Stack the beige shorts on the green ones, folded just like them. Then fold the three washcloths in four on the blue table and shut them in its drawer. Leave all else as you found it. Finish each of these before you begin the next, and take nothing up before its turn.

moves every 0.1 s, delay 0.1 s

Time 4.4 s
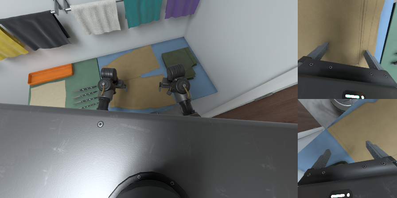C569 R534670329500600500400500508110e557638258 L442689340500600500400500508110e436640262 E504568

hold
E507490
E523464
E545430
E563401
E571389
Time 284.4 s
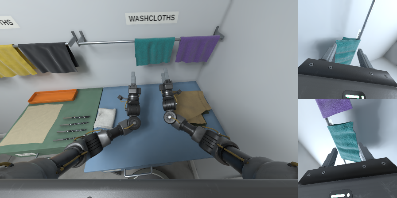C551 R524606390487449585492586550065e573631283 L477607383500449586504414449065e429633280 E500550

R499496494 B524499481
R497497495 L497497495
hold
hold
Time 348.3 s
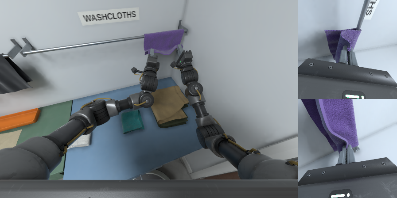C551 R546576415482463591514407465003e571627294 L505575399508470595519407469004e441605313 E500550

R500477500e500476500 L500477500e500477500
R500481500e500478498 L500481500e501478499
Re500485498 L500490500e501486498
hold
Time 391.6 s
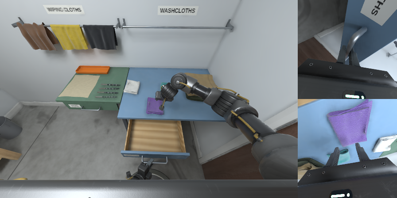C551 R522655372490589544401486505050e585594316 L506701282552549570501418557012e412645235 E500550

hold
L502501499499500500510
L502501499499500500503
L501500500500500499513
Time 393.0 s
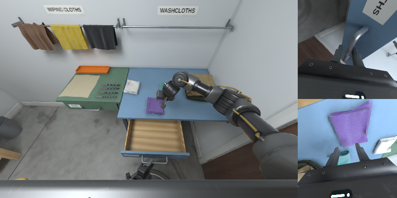C551 R523656373486592537402483504052e586592317 L505700280552549570501418557030e411645233 E500550

R504508501 L485462495493498498503e476492501
R501508500 L485453501490498498500e476492505
R500507500 L487451502489498498505e481493504
R501507500 L486452502490498499500e486495499
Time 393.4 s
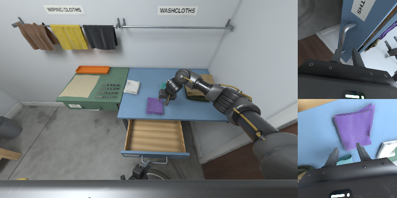C551 R526660373482595527402480504055e586592317 L500688277552554567499423563033e403643232 E500550

R500507500 L483454505491498500500
R500507499 L476462513493498502500
R500506500 L470470522496499503500
R500505500 L467479531498500504500
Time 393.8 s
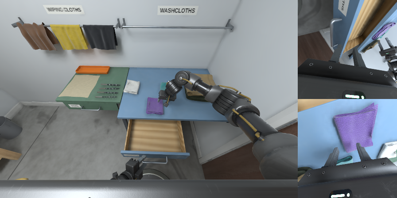C551 R526662374482595527402480504055e585593317 L493671279550562560497431573035e397641232 E500550

R500504501 L466483536499500504503
R499504500 L466486538499500504500e465476546
R500503500 L467488538500500504504e461467553
R500503500 L468488539500500504500
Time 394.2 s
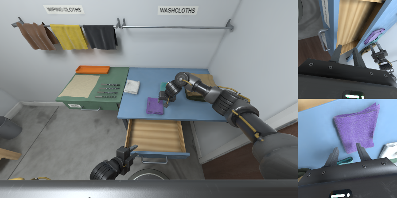C551 R526664373482595527402480504055e585594316 L481663291547566559501433574036e386634244 E500550

R500503500 L468488540500500503500
R500504500 L468488540499501503500
R500504500 L467488539499501504500
R500504500 L467488539499501505500
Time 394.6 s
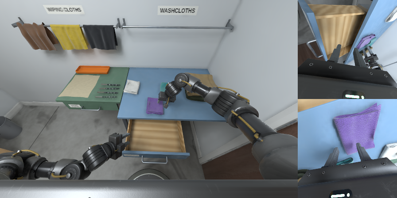C551 R526665373482595527402480504055e585594316 L469659306544567559504433574039e371616266 E500550

R500504500 L469489538499501505503
R500504499 L469489539499501504500
R500504499 L469489540499501504504e488443524
R500504499 L469489541499502505500
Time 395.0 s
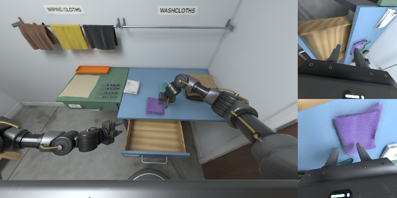C551 R526667374482595527402480504055e585595316 L457654321540570559508433574042e362591281 E500550

R500504500 L471489542500502505500
R501505500 L472490542500502505500
R500505500 L473491541500502505500
R500503500 L477492536500502505500
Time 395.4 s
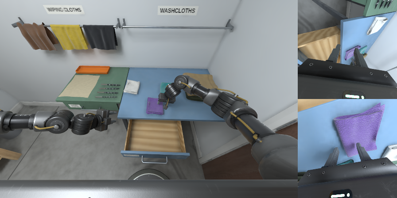C551 R526669373482595527402480504055e585596315 L446651337537572558514434573043e359575286 E500550

R500502500 L483494527
L491496515
L497498505500500501500
hold
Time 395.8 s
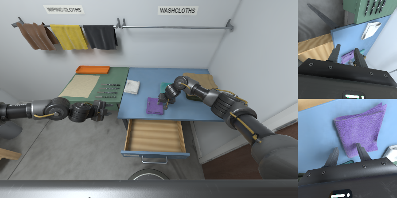C551 R526670373482595527402480504055e585596315 L439648348535574557518434573043e358570287 E500550

R500500500
L500500500
R500503500
R500508500
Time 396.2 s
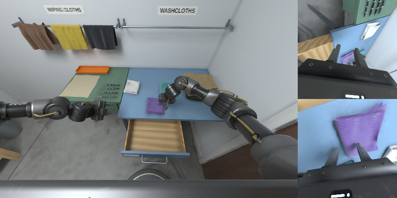C551 R526670374482595527402480504055e584596315 L439648348535574558519434573043e358570288 E500550

R500514499
R500516500
R500513500
R500507500
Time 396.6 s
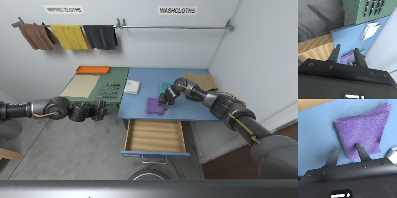C551 R526674374482595527402480504055e584598314 L438648348535574558519434573043e358570288 E500550

hold
hold
hold
R499502500499500501496
R498502500499500502492
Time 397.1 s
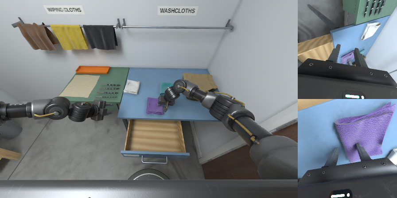C551 R526675374482595527402480504055e583599314 L438648348535574558519434573043e358570288 E500550

R497502500500500502500
R497502500500500502494
R497501500500500503500
R497501500500500503496
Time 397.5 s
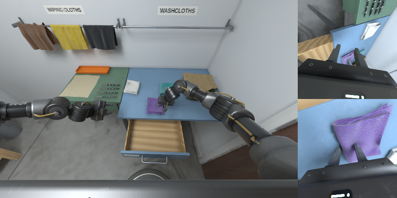C551 R525675374480594527403478504042e583599314 L438648348535574558519434573043e358570288 E500550

R497501500500500504500
R497501500500500504496
R497501500500500504500
R497501500500500504495
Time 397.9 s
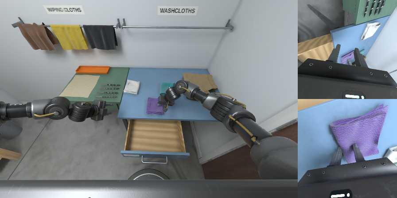C551 R524675374475593527404473504035e585600313 L438648348535574558519434573043e358570288 E500550

R496501500501500505500
R497501500501500505500
R498501500
hold
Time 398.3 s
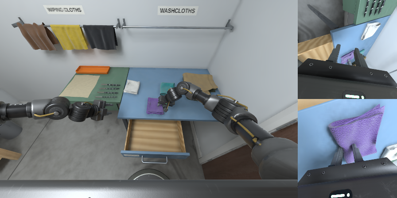C551 R523675374470591528405468504030e587602312 L438648348535574558519434573043e358570288 E500550

hold
hold
R497502500500500503496
R496501500500500506490e506501498
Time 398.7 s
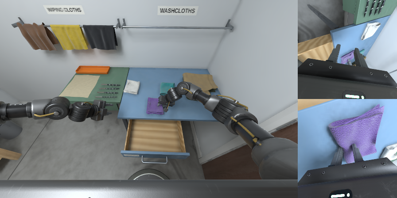C551 R523675374470591528406467504030e587602312 L438648348535574558519434573043e358570288 E500550

R496502500500500509500
R495502500500500510490
R495502500500500510500
R494503500500500508500
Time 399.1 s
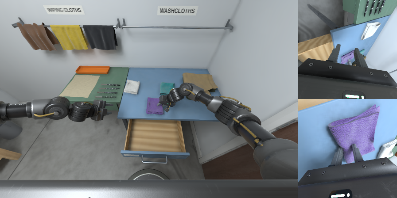C551 R522675374461588528409458504030e590602311 L438648348535574558519434573043e358570288 E500550

R493503501500499505490
R496501501500500502490
hold
R499500500500500500497
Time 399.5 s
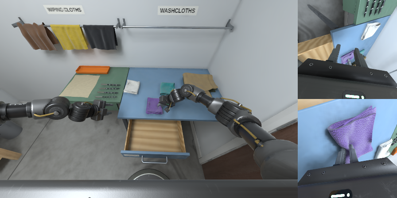C551 R521675374456585527412453504013e591604309 L438648348535574558519434573043e358570288 E500550

hold
R500500500500500500495
hold
R500501500500500500495
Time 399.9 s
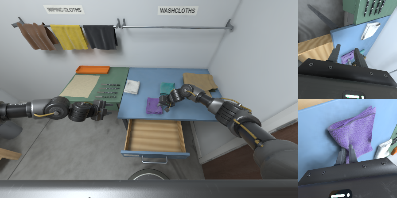C551 R520675374456585528412453504010e591604309 L438648348535574558519434573043e358570288 E500550

R500501500500500500495
R500501500500500500495
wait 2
R500496499
R499490499
R496481499
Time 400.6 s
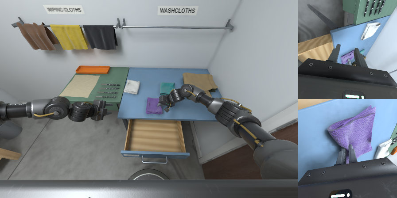C551 R520674374456585528412453504009e591604309 L438648348535574558519434573043e358570288 E500550

R494475499
R491472499
R489472498501501500500
R486474497502501500500
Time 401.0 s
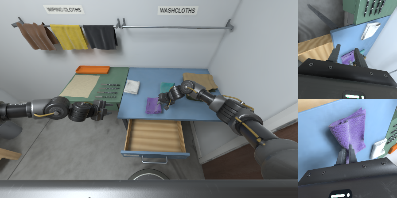C551 R518666373456585528412453504009e592601310 L438648348535574558519434573043e358570288 E500550

R484475497502501500500
R483476495502501500500
R483476494502501500500
R483478490
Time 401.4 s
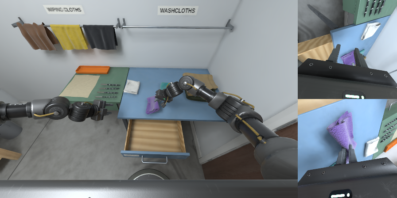C551 R513657372457585531412453504009e590599312 L438648348535574558519434573043e358570288 E500550

R484479488501500501500
R487484488e498494504
R491489490501500500500
R495494494
